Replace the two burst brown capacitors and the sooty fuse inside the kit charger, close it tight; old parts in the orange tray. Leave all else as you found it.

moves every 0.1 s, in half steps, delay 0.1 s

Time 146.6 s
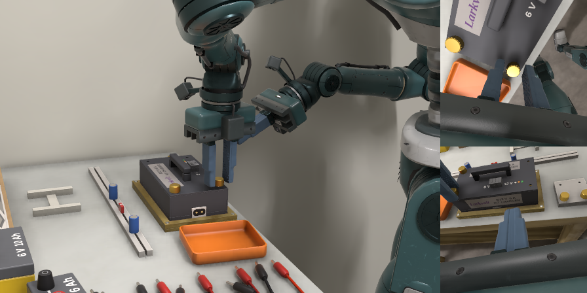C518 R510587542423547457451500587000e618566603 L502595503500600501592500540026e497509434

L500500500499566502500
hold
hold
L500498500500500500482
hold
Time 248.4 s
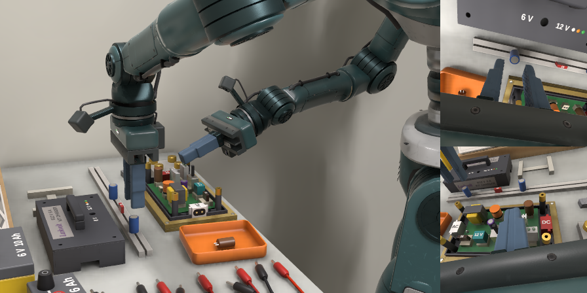C518 R486593528421536451447500585000e586563603 L469596482501600500462500593027e505512423

L500500500
hold
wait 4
L501514498
L503526500
L503532500
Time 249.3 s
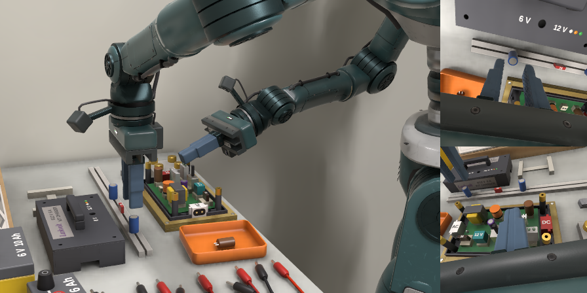C518 R486593528421536451447500585000e586563603 L469598482500600500462500593027e505513423

L502528501
L500528500
L500526500
hold
hold
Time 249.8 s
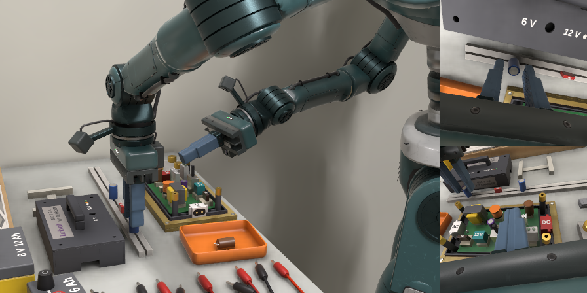C518 R486593528421536451447500585000e586563603 L469605482500600500462500593027e504516425

L499500502
L500500500500500500480
hold
L500500500
hold
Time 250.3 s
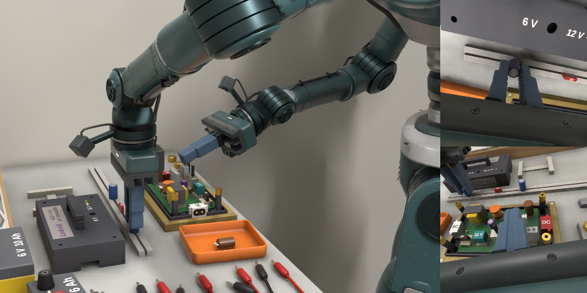C518 R486593528421536451447500585000e586563603 L469605482500600500462500593014e504516425

hold
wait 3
L500482500
L500464500
L500442500
L500436500
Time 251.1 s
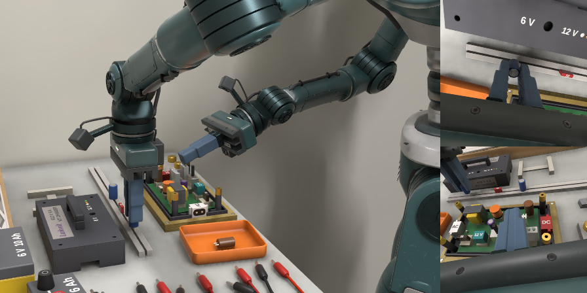C518 R486593528421536451447500585000e586563603 L469600482500600500462500593014e505513423

L501444511
L506464524
L511484549e480498527
L513496571e471504544
L517500591
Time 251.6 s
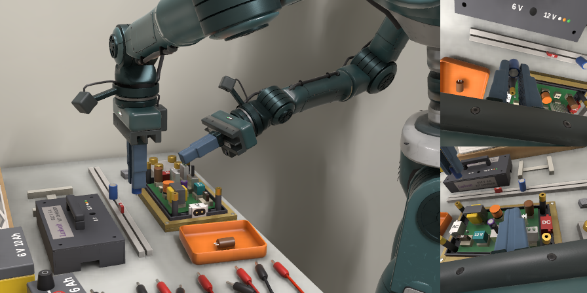C518 R486593528421536451447500585000e586563603 L470589489500600500462500593014e501511427

L521500605
L520500606
L520502601
L517508580
L513516556
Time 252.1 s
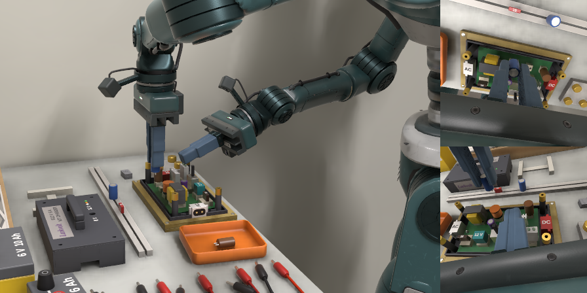C518 R486593528421536451447500585000e586563603 L475590515500600500462500593014e494516447

L508528531
L503532515
L500522506
hold
hold
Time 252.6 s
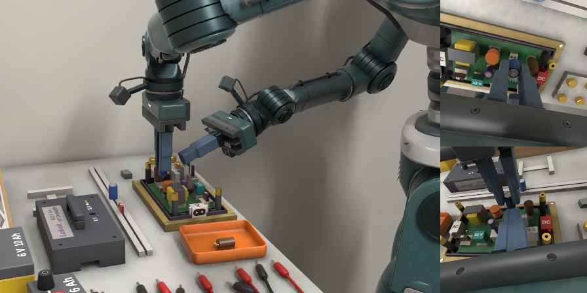C518 R486593528421536451447500585000e586563603 L477596521500600500462500593014e493519452

hold
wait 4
L498508499
L500516497
L501518498
L500516500
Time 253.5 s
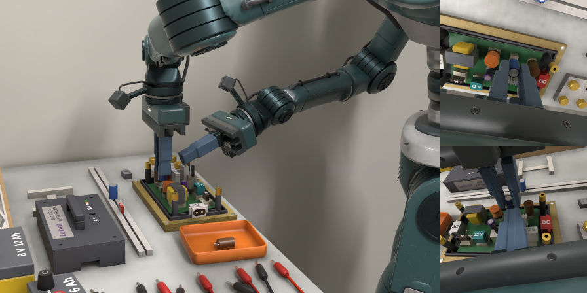C518 R486593528421536451447500585000e586563603 L477598521500600500462500593014e494520452

L500514500
L500512500
L500512500
L500514500
hold
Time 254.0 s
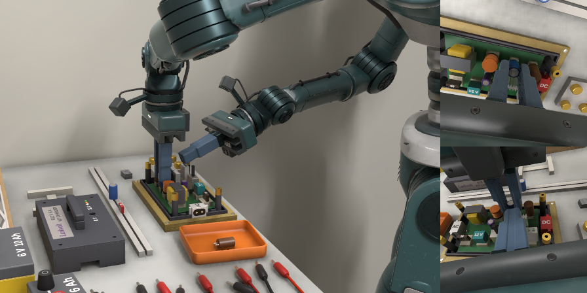C518 R486593528421536451447500585000e586563603 L477601521500600500462500593014e494521453

hold
hold
L500512497
L500516497
L500518497
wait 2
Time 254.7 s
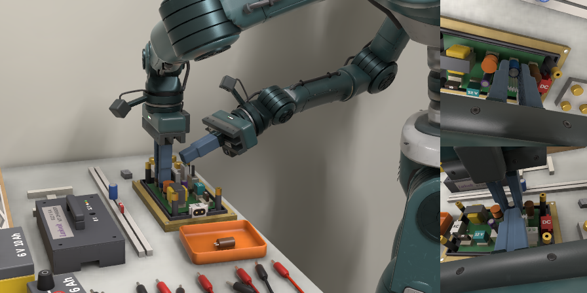C518 R486593528421536451447500585000e586563603 L477601521500600500462500593014e494521453

L500508497
L500502497500500500510
L500500497500500500504
hold
hold
hold
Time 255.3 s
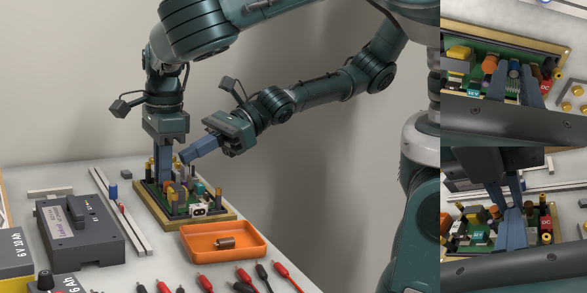C518 R486593528421536451447500585000e586563603 L477601521500600500462500593018e494521452

hold
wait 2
R497500497 L500484500
R494502495 L499468502
R491502495 L498458506500502500500
R491502495 L499458510498506499500
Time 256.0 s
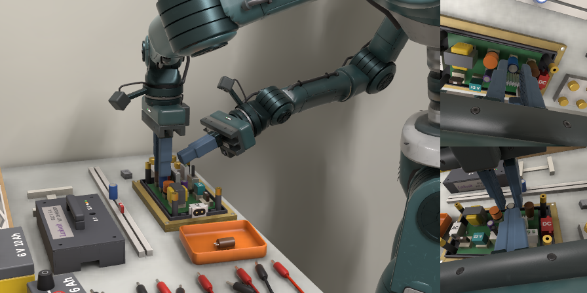C518 R484593527421536451447500585000e585563603 L476595521500600500463500593018e493519452

R491500495 L496468520500512500500
R492500494 L494482529500516500500
R493502496 L491494529500516500500
R493502496 L492498525500514500500
L497500513
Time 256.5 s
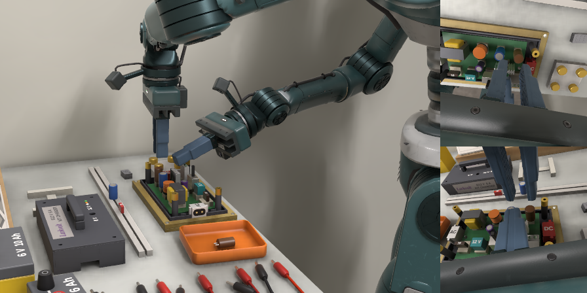C518 R482594526421536451447500585000e583563601 L475591528500600500475500597018e492517457

L499500504
hold
hold
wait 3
R500504500 L500514500
R500510500 L500526500
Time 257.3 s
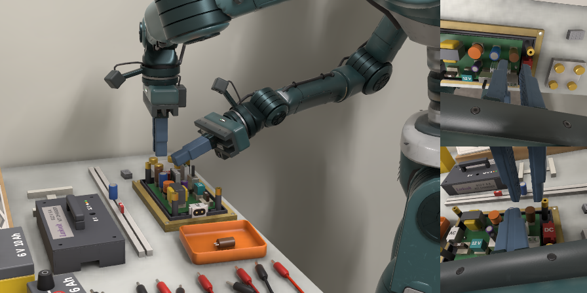C518 R482594526421536451447500585000e583563601 L475591528500600500475500597018e492518458

R500512500 L500530500
R500512500 L500526500
R500510500 L500524500
R500510500 L500522500
R500514500 L500520500
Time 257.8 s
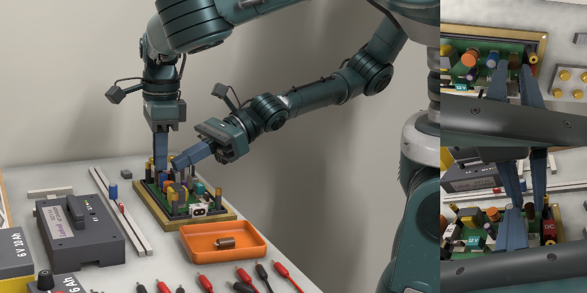C518 R482596526421535450447500585000e583564600 L475598528500600500475500597018e493521459

R502518501 L500518500
hold
hold
hold
R502526504 L500502500500500500489
R503530503
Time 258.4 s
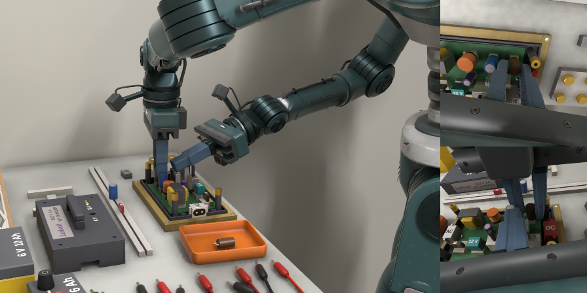C518 R482596525420534450447500585000e584564599 L475601528500600500476500597018e493522460

R505532504
R503532505
hold
hold
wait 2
R505534507 L498494499
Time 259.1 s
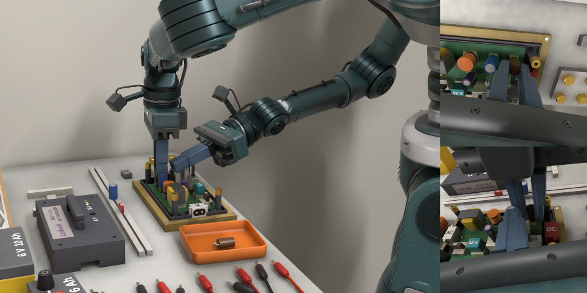C518 R482596525420532449446500584000e584564598 L475601528499600500476500597014e493522460

R505536507 L498488499
L497482500
R505536507505502491500 L497480500
L497484500
hold
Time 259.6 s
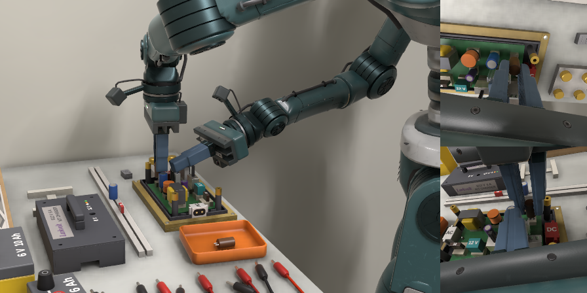C518 R481596525420531449446500584000e584565597 L475597528500600500476500597014e493520459

hold
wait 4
L497504500
hold
hold
hold
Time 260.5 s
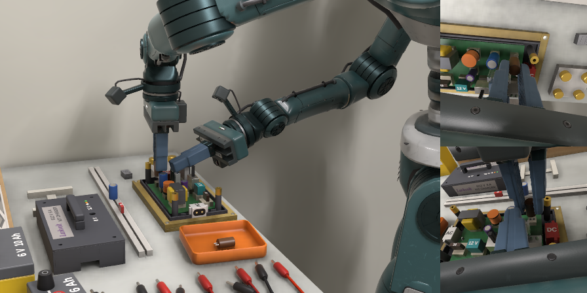C518 R481596525420531449446500584000e584565597 L475598528500600500476500597014e493521459

R506532508 L497484500
R506528508 L497466500
R505524507 L498454496
R503518505 L504456493
R503514505 L510466479
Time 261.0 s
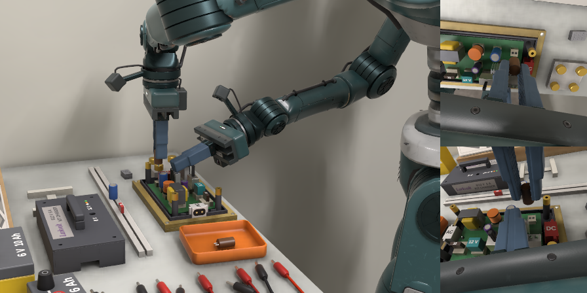C518 R482596525420533450447500585000e584564598 L475589527499600500476500597014e492517457

R502510504 L517484462
R500504503 L529496438
R502500501 L540500419
R502496501 L548500407
R502490501e494494510 L551500402
